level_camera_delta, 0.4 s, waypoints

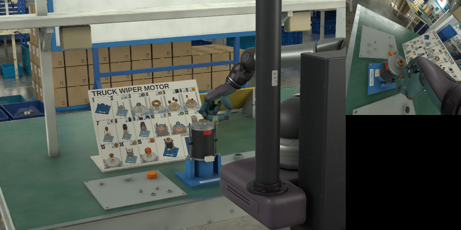R 124 481 1820, -2 100 0, -97 -2 23, 6, tips 18 32 107, 18 62 107, 6 44 74, -10 40 66, -21 39 59. Base. Camera 662, -1 24 97, 100 3 0

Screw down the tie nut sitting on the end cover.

R499501499500498500495t500505500i501495501m500500500r500500500l500500499 B500500500
